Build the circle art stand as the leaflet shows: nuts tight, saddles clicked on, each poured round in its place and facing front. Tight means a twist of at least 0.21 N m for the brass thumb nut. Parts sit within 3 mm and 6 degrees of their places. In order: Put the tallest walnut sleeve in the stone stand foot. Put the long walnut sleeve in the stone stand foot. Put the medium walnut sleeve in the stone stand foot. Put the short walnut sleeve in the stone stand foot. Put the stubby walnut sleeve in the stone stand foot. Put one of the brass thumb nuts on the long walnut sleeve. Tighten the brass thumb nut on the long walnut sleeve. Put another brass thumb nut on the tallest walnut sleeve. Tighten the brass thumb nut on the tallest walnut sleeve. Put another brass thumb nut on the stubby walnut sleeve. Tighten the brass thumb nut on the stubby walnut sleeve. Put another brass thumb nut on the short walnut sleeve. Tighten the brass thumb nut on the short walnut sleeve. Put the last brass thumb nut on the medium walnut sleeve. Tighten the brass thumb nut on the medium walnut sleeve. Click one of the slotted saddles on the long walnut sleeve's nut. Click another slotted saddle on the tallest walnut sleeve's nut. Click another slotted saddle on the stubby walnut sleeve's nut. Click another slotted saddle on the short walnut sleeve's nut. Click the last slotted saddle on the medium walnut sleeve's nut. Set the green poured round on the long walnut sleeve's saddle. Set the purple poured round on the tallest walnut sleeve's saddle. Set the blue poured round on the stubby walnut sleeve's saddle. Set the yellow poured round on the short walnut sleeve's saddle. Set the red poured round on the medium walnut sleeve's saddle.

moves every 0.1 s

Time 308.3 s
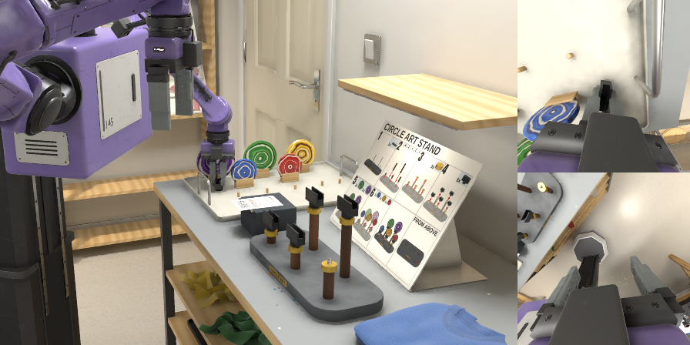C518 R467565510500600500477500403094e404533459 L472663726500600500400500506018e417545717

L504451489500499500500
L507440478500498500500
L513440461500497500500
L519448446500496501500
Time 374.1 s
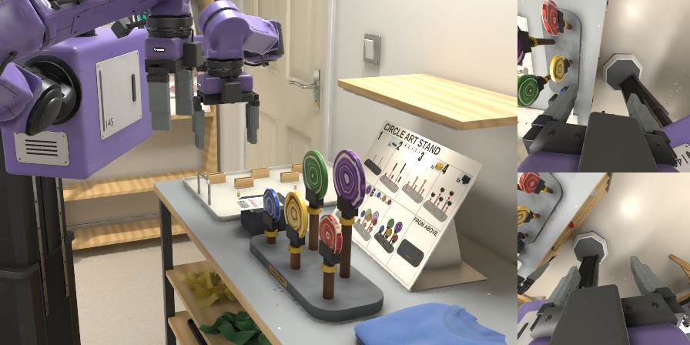C518 R467565510500600500477500403094e404533459 L486587559500600500407500463093e503548639

done
